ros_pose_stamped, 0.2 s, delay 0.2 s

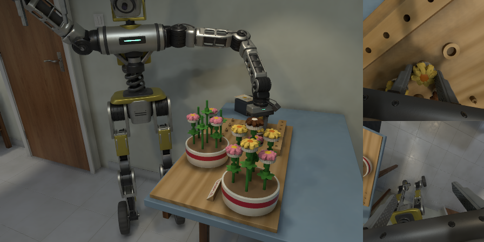R 401 -268 552, 0 0 -100, 0 -100 0, 110. L 373 512 52, 0 0 -100, 11 -99 0, 45. Base. Camera 1354 -16 572, -90 16 -40, 19 98 -4
right_pose: {position: {x: 0.4012, y: -0.2683, z: 0.5517}, orientation: {x: -1.000, y: 0.000, z: 0.000, w: 0.000}}
right_gripper: {position: 0.1100}
left_pose: {position: {x: 0.3728, y: 0.5118, z: 0.0523}, orientation: {x: 0.999, y: 0.054, z: 0.000, w: 0.000}}
left_gripper: {position: 0.0455}
base: {forward: 0.0000, left: 0.0000, turn_left: 0.000}

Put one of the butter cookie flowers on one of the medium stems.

right_pose: {position: {x: 0.4012, y: -0.2684, z: 0.5517}, orientation: {x: -1.000, y: 0.000, z: 0.000, w: 0.000}}
left_pose: {position: {x: 0.3775, y: 0.5024, z: 0.1007}, orientation: {x: 0.999, y: 0.055, z: 0.001, w: 0.000}}
left_gripper: {position: 0.0416}
